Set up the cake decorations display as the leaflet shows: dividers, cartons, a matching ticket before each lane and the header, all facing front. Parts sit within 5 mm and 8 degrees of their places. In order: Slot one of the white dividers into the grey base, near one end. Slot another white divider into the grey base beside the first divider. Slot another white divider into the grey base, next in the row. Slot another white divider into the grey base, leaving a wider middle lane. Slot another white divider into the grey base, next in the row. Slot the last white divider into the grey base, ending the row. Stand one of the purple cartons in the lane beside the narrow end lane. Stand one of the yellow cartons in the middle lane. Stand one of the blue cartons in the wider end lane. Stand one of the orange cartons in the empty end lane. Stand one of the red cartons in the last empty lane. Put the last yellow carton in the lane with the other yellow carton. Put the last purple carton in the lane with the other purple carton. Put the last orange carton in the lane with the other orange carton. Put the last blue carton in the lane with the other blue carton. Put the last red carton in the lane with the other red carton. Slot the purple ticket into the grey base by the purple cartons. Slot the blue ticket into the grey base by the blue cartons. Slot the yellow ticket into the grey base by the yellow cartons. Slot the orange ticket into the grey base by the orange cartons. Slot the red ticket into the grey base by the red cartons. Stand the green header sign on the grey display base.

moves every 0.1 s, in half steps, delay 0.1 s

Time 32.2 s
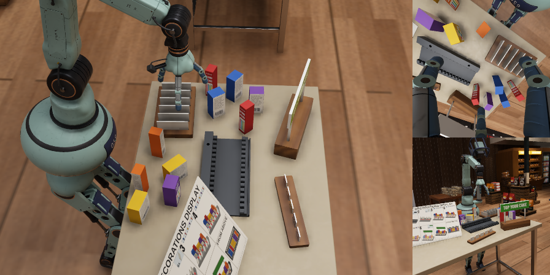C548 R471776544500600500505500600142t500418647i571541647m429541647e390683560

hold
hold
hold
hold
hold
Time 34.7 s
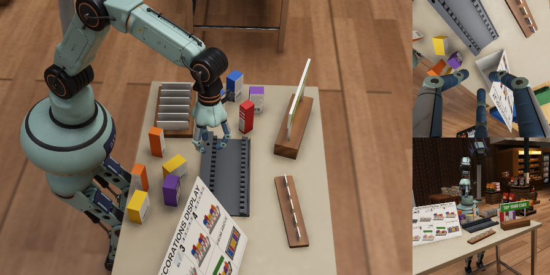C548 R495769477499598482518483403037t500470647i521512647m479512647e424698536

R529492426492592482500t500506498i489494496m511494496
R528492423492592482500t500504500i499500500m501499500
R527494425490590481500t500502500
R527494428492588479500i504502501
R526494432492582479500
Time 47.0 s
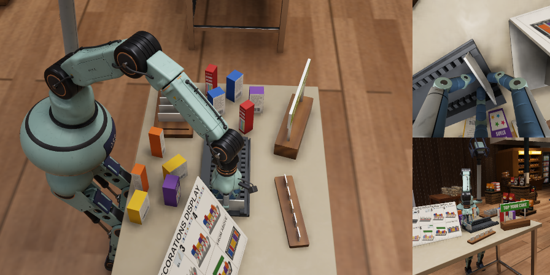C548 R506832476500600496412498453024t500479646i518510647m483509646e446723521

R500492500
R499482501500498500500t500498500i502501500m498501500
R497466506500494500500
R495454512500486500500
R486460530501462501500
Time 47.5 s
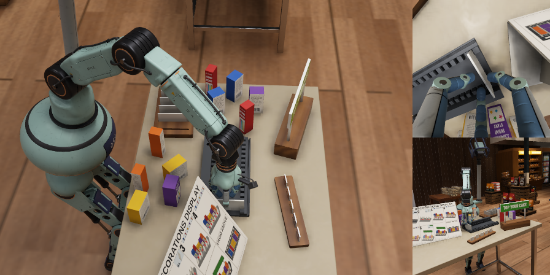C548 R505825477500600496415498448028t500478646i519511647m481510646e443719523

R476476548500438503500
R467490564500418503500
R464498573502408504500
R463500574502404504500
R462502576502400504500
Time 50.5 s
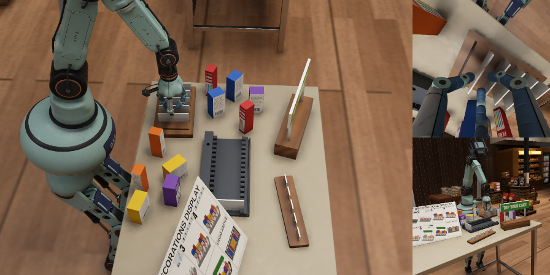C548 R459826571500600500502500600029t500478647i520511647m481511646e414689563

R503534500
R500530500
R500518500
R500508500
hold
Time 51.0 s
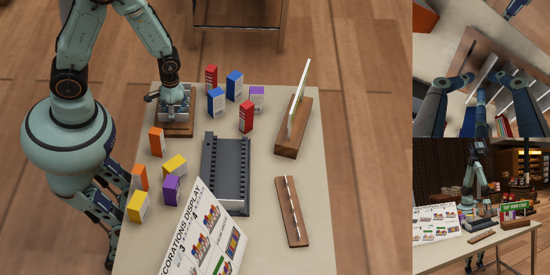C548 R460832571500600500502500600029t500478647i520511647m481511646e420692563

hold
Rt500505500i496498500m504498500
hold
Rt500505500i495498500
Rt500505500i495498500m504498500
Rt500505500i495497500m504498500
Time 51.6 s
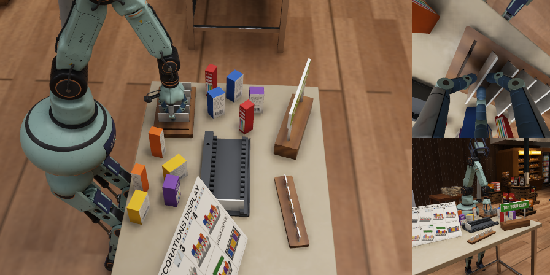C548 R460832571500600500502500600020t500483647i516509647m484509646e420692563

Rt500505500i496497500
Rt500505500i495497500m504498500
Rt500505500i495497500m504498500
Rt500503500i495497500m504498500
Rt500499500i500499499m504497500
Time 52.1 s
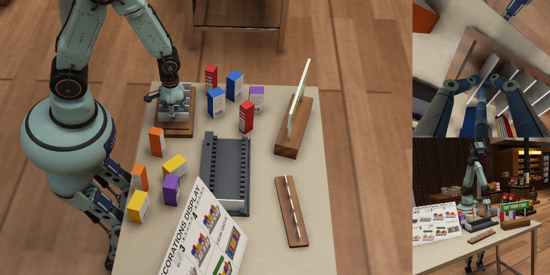C548 R460832571500600500502500600007t500489647i509506648m490507647e420692563

Rm505497500
Ri501500499m505496500
Rt500502499i499499499
Rt500507497i494496497m505496496
Rt500511495i489493494m509494492
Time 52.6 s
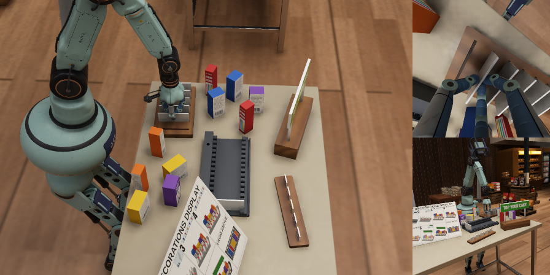C548 R460832571500600500502500600004t500488647i509505646m494504648e420692563

Rt500513494i486492492m513492490
Ri488493493m512492491
hold
hold
R500494500i489492493
R500486500
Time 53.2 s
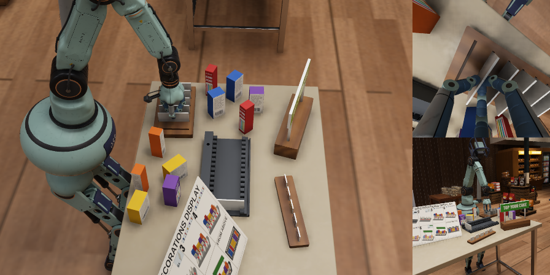C548 R460832571500600500502500600001t500489647i506505645m495505646e420692563

R500472500
R501460499
R509458484
R522464463
R542476435
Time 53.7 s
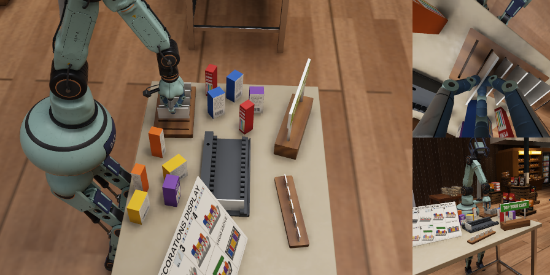C548 R460824569501600500502500600001t500489647i506505645m495505646e412689562

R556490411501502501500
R564498396
R568500392500502500500
R566500390499502499500
R568500389
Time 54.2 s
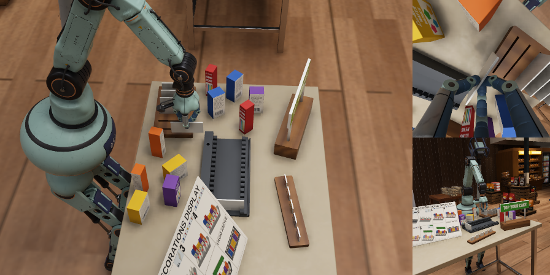C548 R475820545500600502503498600001t500489647i506505645m495505646e419692555

R568502389499502499500
R568502389
R568502389497502500500
R568500392497502500500
R566500393499502499500
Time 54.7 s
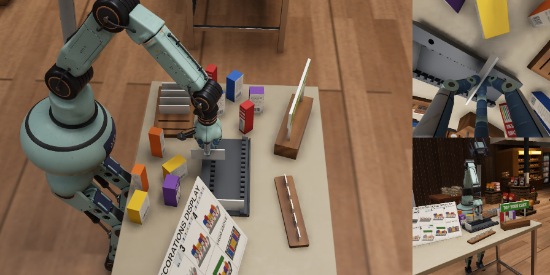C548 R495820512499600502505498600001t500489647i506505645m495505646e436705538

R561502402499502499500
R546502425499502499500
R530502452
R514500478
R505500494
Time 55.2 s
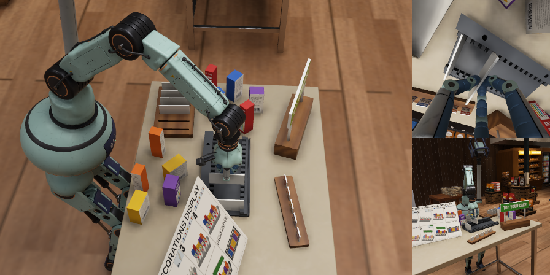C548 R508820491500600502506498600001t500489647i506505645m495504646e443715529

hold
hold
R499502501494500500500
R500506503490500502500
R501514501490500502500
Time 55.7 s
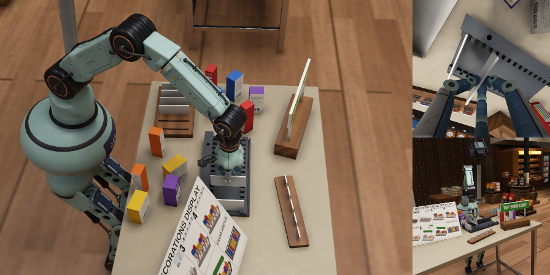C548 R508821491499600498506502600001t500489647i506505645m495505646e443715530

R500520500492500500500
R497520500
R494516500
R494514500
R494512500
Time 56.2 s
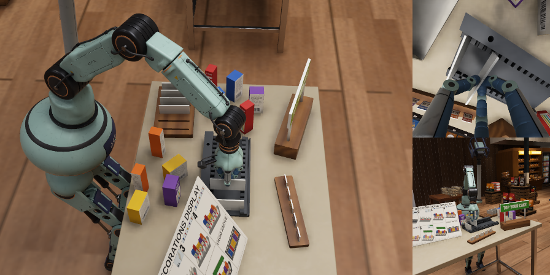C548 R507825491499600494506506600001t500489647i506505645m495504646e444715531

R497514500
R500516500
R501520501
R503520500
R501516499
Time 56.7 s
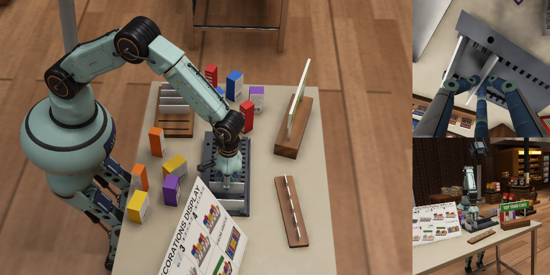C548 R507830491499600494506506600001t500489647i506505645m495504646e445717530

R500512500
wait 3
Rt500506497i494496496m506496496
Rt500499500i499500500m501500500
Rt500498500i502501500m498501500
Rt500496500i504502500m496502500
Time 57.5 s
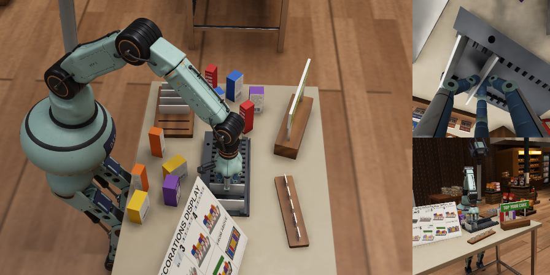C548 R507832491499600494506506600004t500488647i507505646m494505646e446718529

Rt500491500i508504500m491505500
Rt500490499i508504500m490505500
Rt500495500i507503501
Rm495501501
hold
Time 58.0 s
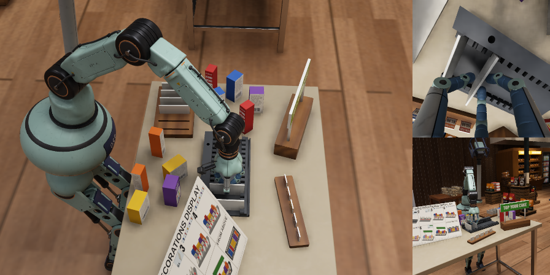C548 R507832491499600494506506600023t500479647i516509646m484510646e446718529

Rt500501500
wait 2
R500492500
R500482500t500498500i503502501m498501500
R497466506
R491456516
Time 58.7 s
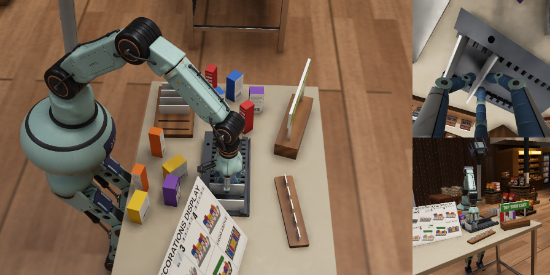C548 R507830491499600494506506600024t500480647i517510646m482510647e445717530

R477460544501498501500i501501500
R461474573
R450490595
R444498608503498500500
R441502611
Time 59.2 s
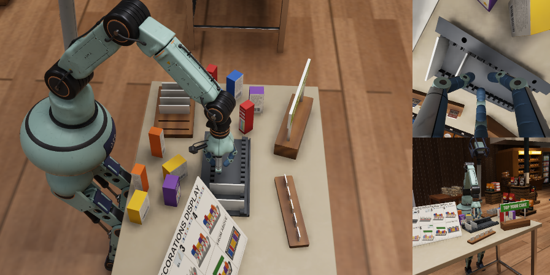C548 R498822510499600495505505600029t500478647i519511647m480511647e435703542

R439502610504498501500
R438502614
R440502612
R440502612504498501500
R438504614
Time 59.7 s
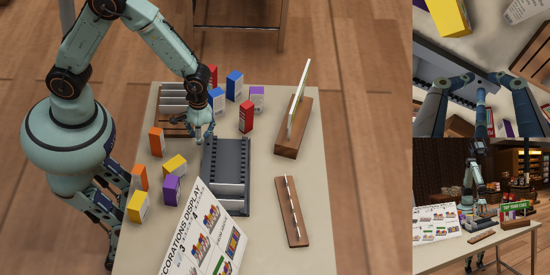C548 R483823537500600496504504600029t500478647i519511647m480511647e426695552

R438504614506498500500
R441502614
R442502609
R446502602504498501500
R460502577
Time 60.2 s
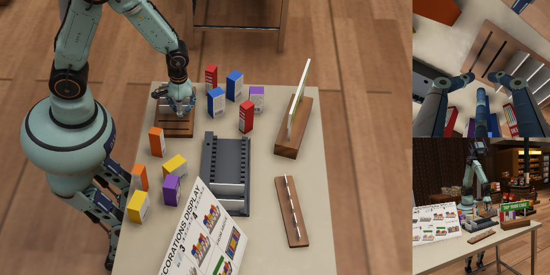C548 R466823568500600498503502600029t500478647i519511647m480511647e416690562

R474502550
R489500525
hold
hold
hold
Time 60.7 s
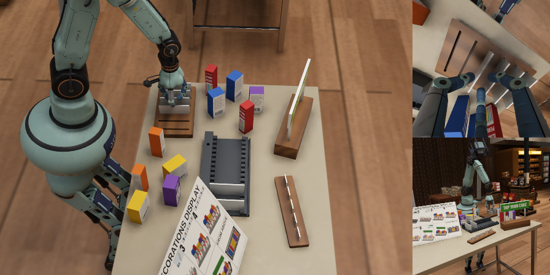C548 R459823581500600500502500600029t500478647i519511647m480511647e413689565

R500510500
R501520501
R503530500
R503534500
R503528500501500499500
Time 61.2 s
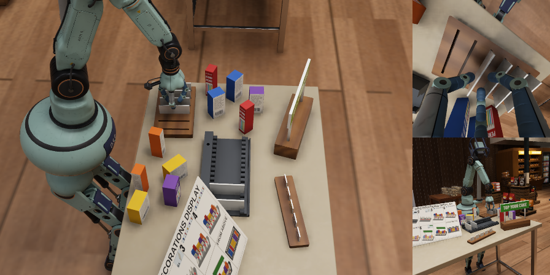C548 R460829581500600500502500600029t500478647i519511647m480511647e419692567

R500518500
hold
hold
hold
Rt500505500i495497500m505497500
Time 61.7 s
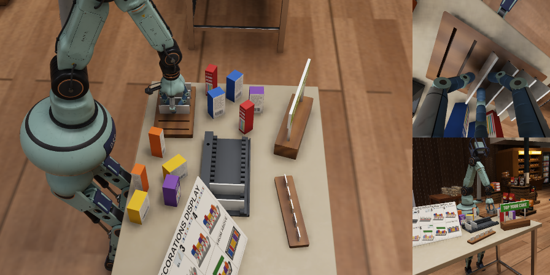C548 R460832581500600501502499600029t500478647i519511647m480511647e420693567

hold
Rt500505500m505497500
Rt500505500i495497500m506497500
Rt500505500i495497500m506497500
Rt500505500i495497500m506497500
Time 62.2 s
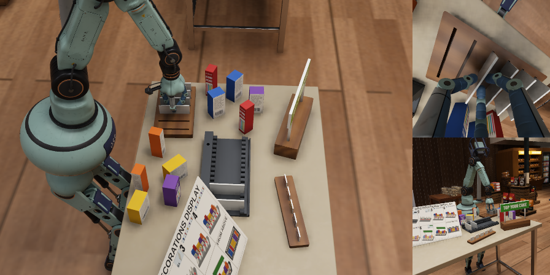C548 R460832581500600501502499600013t500485647i513508647m488507647e420692567

Rt500505499i495497499m506497499
Rt500505499i495497499m506497499
Rt500501500i495497500m506496499
Rt500503498i496497498m504497497
Rt500508496i492494495m508494494
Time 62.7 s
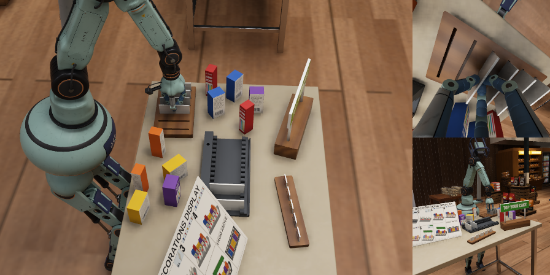C548 R460832581500600501502499600004t500488647i508505647m493505648e420692567

Rt500512494i488492491m512492491
Rt500512494
Rt500512494m512492492
Rm512491492
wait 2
R500494500
R500486500
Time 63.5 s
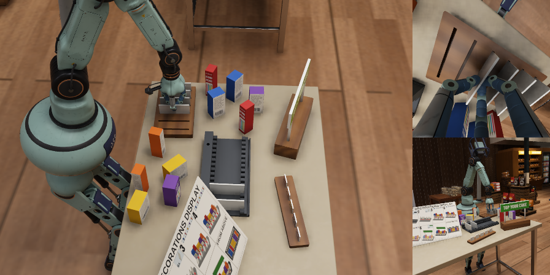C548 R460832581500600501502499600001t500489646i506504646m494504646e420693567

R500472500
R501460499500502500500i490491492m511491492
R508458488500514500500
R517464472500530500500
R531478450499556501500
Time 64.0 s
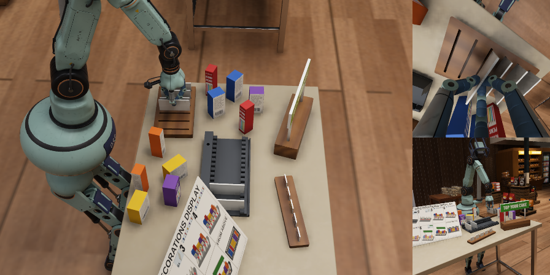C548 R461824580501600501506499600001t500489646i506504646m494504646e413689565

R543490431499578501500
R547496421499590501500i490491493m510490493
R551500417499596501500
R551500417497598500500
R552500415497598500500
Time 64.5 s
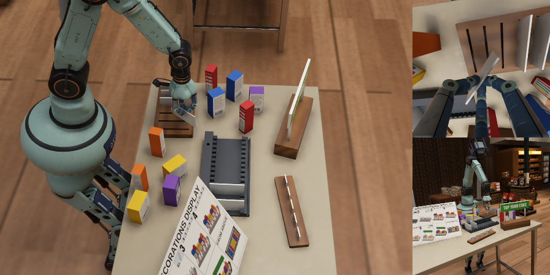C548 R473820559499600501577500564001t500489646i506504646m494504646e419691558

R551500414499598499500
R551500414497598497500
R551500417497596500500
R551500417497596500500
R552500415496598499500
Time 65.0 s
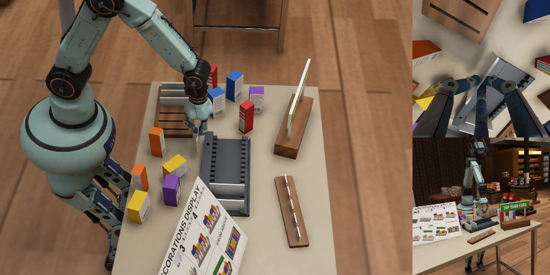C548 R486820537500600500599501485001t500489646i506504646m494504646e426696552

R551500417497596497500i488493492m513492491
R551500417499598499500
R549500418499596499500
R548500420497594497500
R545500422497588497500
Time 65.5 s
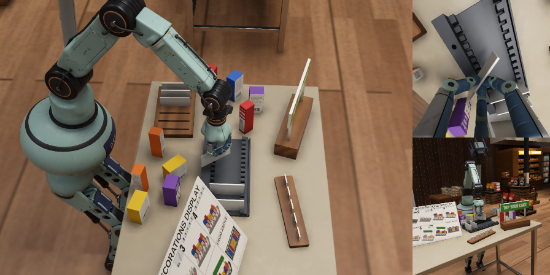C548 R500820514500600500547500412001t500489646i506504646m494504646e436705541

R534500442499566499500
R522500463499544499500
R510500482499522499500
hold
hold
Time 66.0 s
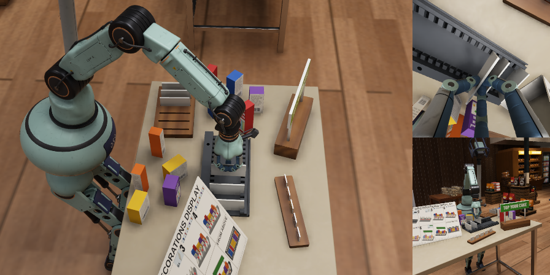C548 R508820500500600499493499400001t500489646i506504646m494504646e442712534

hold
R501504499501498499500
R501510496504496498500
R498516496
R500520497503498500500
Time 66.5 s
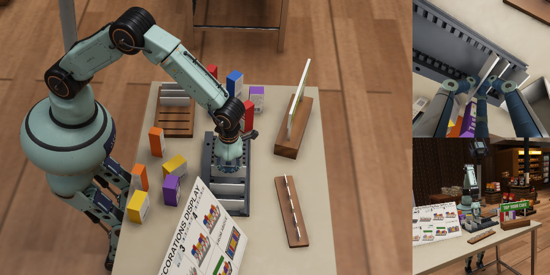C548 R508822500501600501495501400001t500489646i506504646m494504646e442713533

R499518499
R496514499
R494512500
R494512500
R497514500
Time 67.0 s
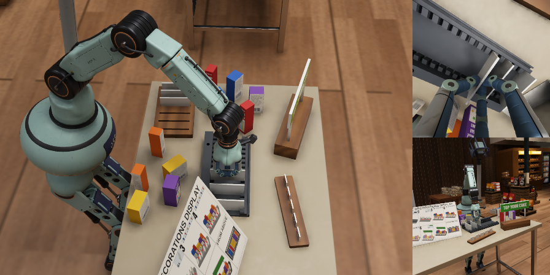C548 R507826500501600501496501400001t500489646i506504646m494504646e443714532

R500516500
R503518500
R503520500
R501516501
R500510500
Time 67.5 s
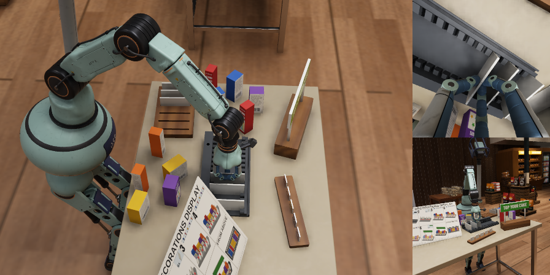C548 R507831500501600501496501400001t500489646i506504646m494504646e445716531

R500504500
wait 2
Rt500506497i494496496m506496496
Rt500499500i499500500m501500500
Rt500498500i502501500m498501500
Rt500496500i504502500m496502500
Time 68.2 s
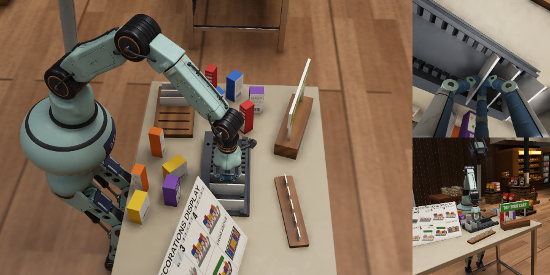C548 R507831500501600501496501400003t500488647i507505646m494505646e445717531

Rt500491500i509505500m490505500
Rt500490500m490505500
Rt500495500i507503501
hold
Rm498500500
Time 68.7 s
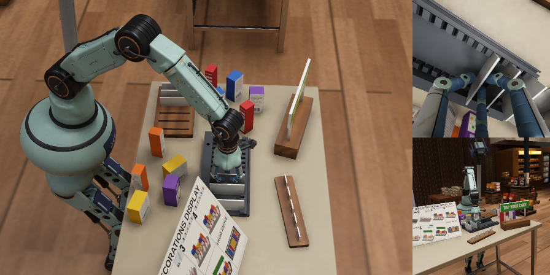C548 R507832500501600501496501400023t500478647i515510646m484510646e445717531

Rt500501500
Ri501500500
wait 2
R500494500
R500484500t500498500i502501500m498501500
R497468503500498500500
R493458510500490500500
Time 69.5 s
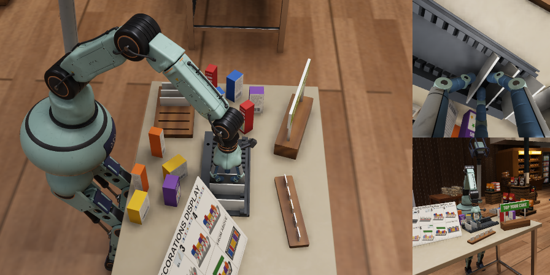C548 R507830500501600501496501400024t500480647i517510647m482510646e445716532

R485460529500470500500i501501500
R473472551500448500500
R463486571500430500500
R455496586500414500500
R453502592500408500500
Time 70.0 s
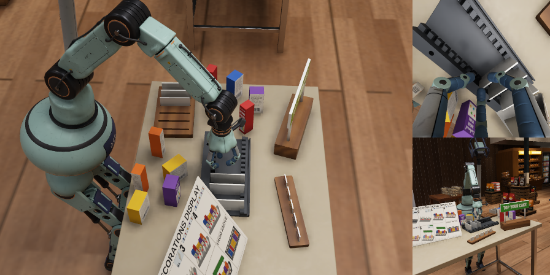C548 R501822510501600501532501405028t500478647i519511647m481511646e438707539

R451502590500408500500
R451502590500408500500
R453502592501410501500
R453502592501410501500
R451502590500408500500
